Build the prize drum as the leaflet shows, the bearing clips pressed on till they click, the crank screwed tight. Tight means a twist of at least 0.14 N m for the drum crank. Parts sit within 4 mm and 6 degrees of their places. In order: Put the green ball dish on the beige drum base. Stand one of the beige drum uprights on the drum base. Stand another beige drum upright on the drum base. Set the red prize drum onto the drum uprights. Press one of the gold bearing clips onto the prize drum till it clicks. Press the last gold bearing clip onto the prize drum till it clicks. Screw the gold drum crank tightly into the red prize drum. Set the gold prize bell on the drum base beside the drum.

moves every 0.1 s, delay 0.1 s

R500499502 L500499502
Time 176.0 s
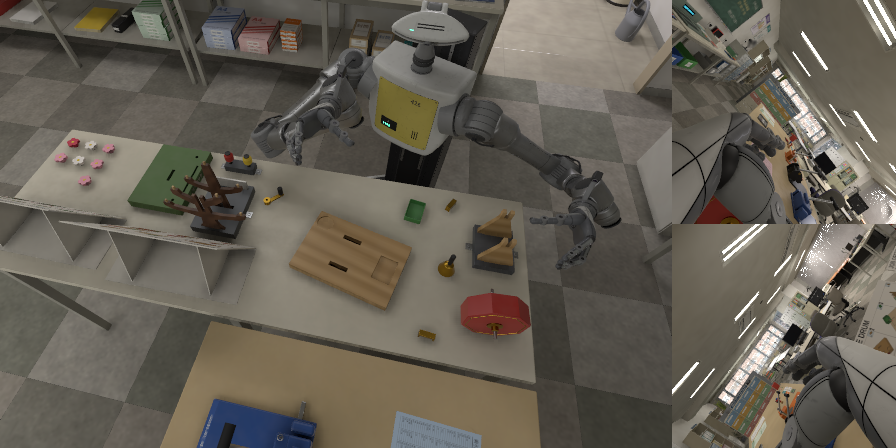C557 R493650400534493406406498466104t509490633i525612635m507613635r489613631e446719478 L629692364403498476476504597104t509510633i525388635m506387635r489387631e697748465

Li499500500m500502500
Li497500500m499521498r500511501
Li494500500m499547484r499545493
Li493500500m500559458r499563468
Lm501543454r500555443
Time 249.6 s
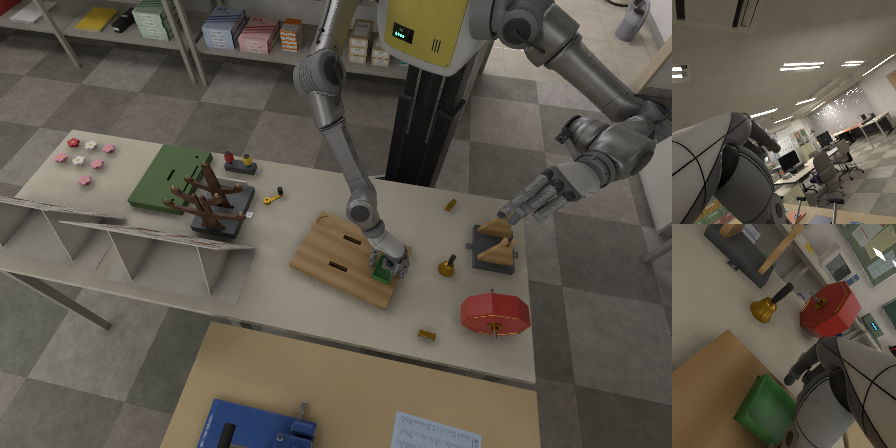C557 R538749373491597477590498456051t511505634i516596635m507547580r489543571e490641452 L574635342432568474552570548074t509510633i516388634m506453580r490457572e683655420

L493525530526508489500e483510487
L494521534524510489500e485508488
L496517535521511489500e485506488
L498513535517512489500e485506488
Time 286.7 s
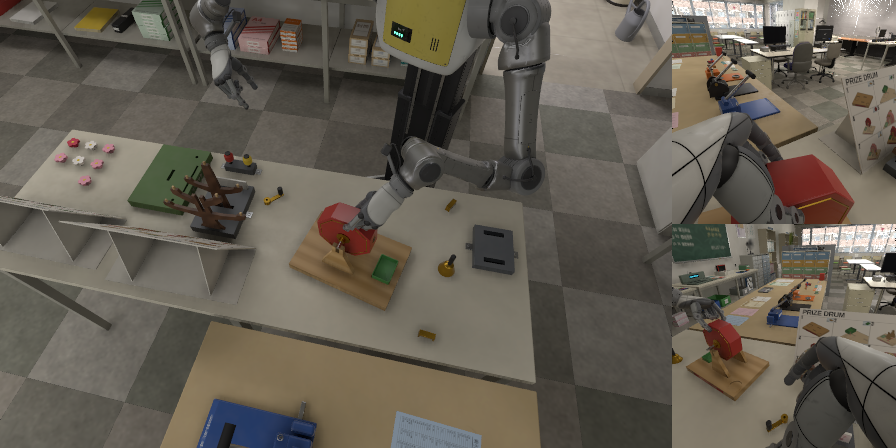C557 R436678480556582489480500402051t511505634i516597635m507547580r489543571e431592583 L510701386449582525545501589032t513483634i515418635m507451567r489454560e626696418

L503498500t502457486
Lt502457486
Lt502457486
L502499500t502457486
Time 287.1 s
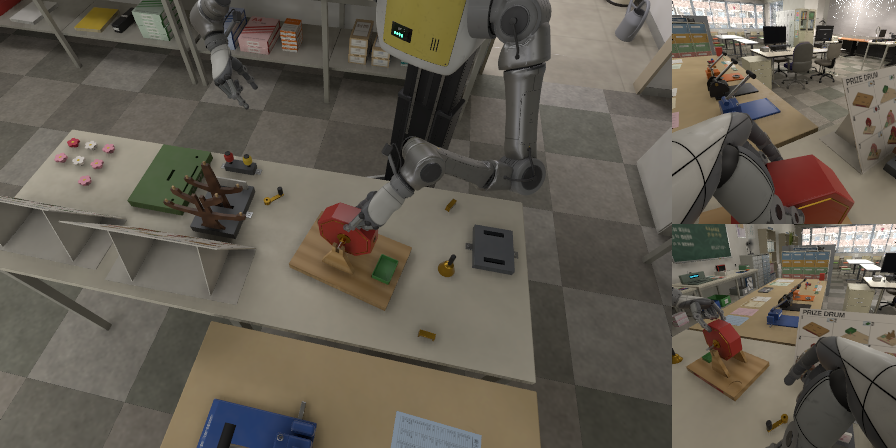C557 R436678480556582488480500402051t511505634i516597635m507547580r489543571e431592583 L510701386449582525545501590032t513483634i515418635m507451567r489454560e627696418

Lt502457486
L501500501t502457486
L499501502501501500500t502457486
L498502502t501457486i507543485
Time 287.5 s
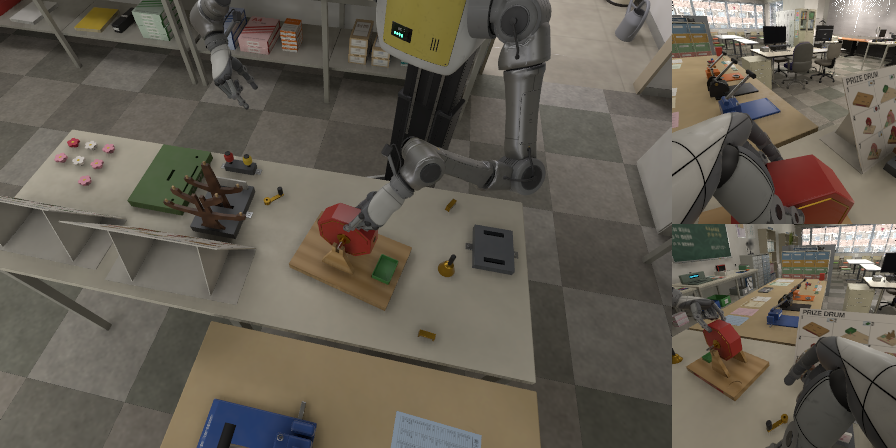C557 R436678480556582488480500402051t511505634i516597635m507547580r489543571e431592583 L510701386449582525545500589032t513483634i515418635m507451567r489454560e627696418

L499503501500501500500t501457486
L501504500t501457486
L502504500t501457486
L502503501t501457486
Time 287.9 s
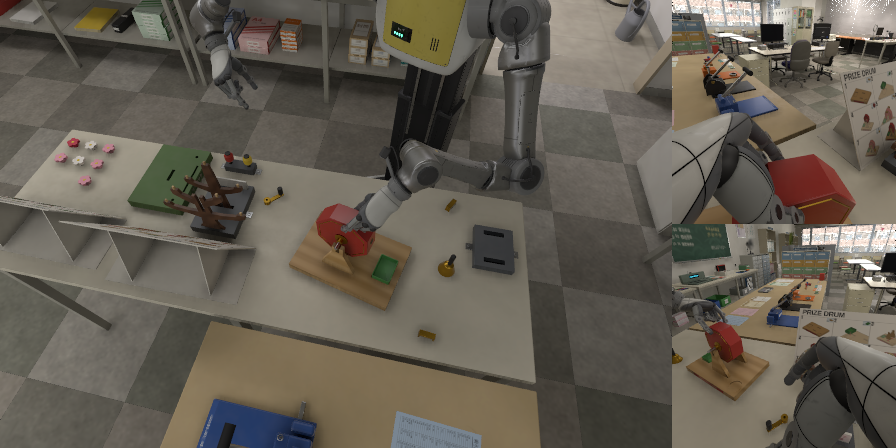C557 R436678480556582489480500402051t511505634i516597635m507547580r489543571e431592583 L509704386449582526546500589032t513483634i517417635m507451567r489454560e626696419

L502503501t501457486
L502504501t501457486
L501505500t501457486
L501505500t501457486
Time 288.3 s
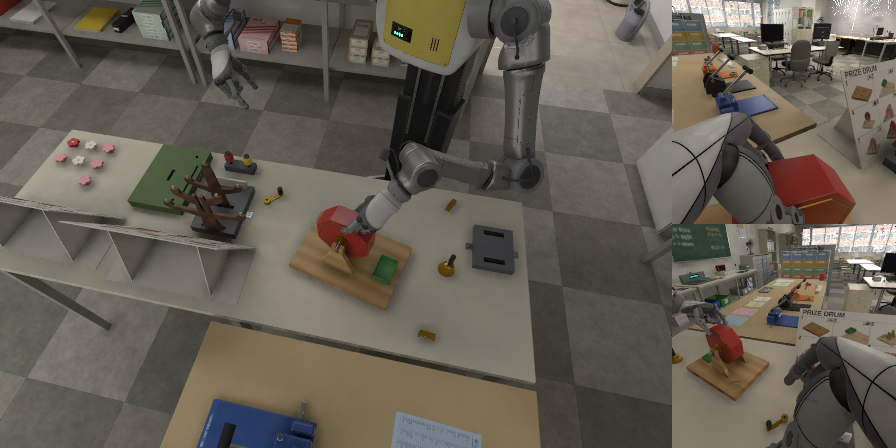C557 R436678480556582488480500402051t511505634i516597635m507547580r489543571e431592583 L509706386449582526546500589032t513483634i517417635m507451567r489454560e626697420

L502504501t501457486
L502504501t501457486
L502504500t502457486
L502504500t502457486
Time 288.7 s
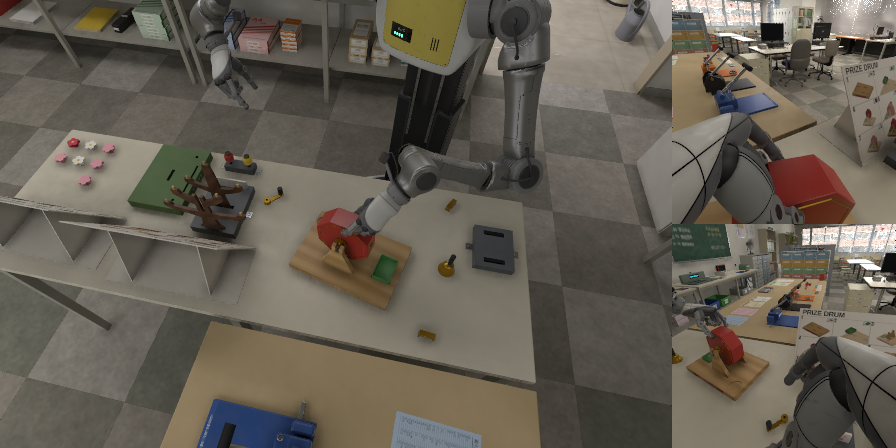C557 R436678480556582489480500402051t511505634i516597635m507547580r489543571e431592583 L509708386449582526546500589032t513483634i517417635m507451567r489454560e627697421

L502503500t502457486
L501501501t502457486
Lt502457486
Lt502457486
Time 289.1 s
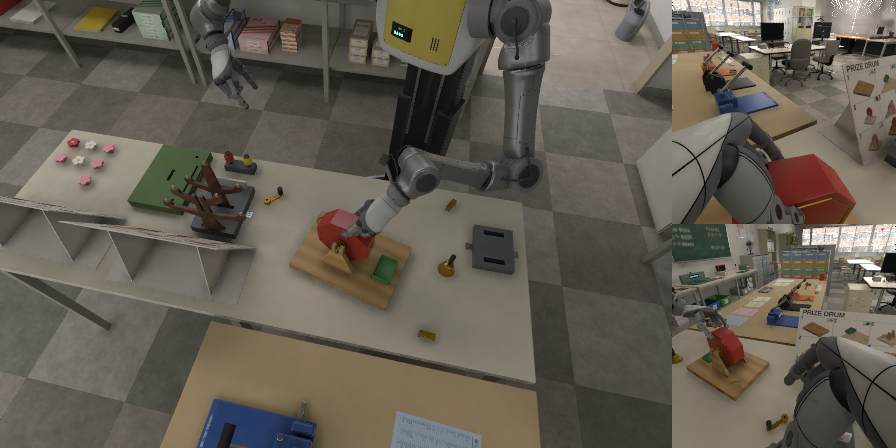C557 R436678480556582488480500402051t511505634i516597635m507547580r489543571e431591583 L509710386449582526546500589032t513482634i517417635m507451567r489454560e627698422

Lt502457486
L501501500t500469492i503531491
L501502500500500500500t500491499i501510499
Lt500501500i500499500
hold
L502500501i500499500
